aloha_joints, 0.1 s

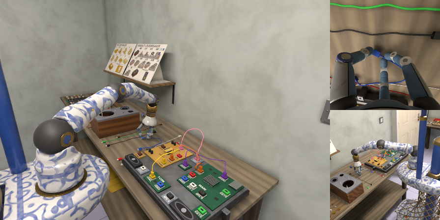R joints -33 71 -17 47 26 70 46, 591 307 20, -14 9 -99, 86 -49 -17, 21, tips 0 -38 147, 7 3 147, -9 2 147. Torso joints 564. Base. Camera 17 -637 588, 57 75 -33, 80 -60 2
[-0.579, 1.245, -0.298, 0.815, 0.458, 1.224, 0.802, 0.15, 0.000, -0.038, 0.147, 0.007, 0.003, 0.147, -0.009, 0.002, 0.147, 0.564, 0.000, 0.000, 0.000]

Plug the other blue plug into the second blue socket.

[-0.499, 1.285, -0.231, 0.728, 0.504, 1.379, 0.763, 0.12, 0.000, -0.039, 0.147, 0.005, 0.003, 0.145, -0.005, 0.003, 0.146, 0.564, 0.000, 0.000, 0.000]
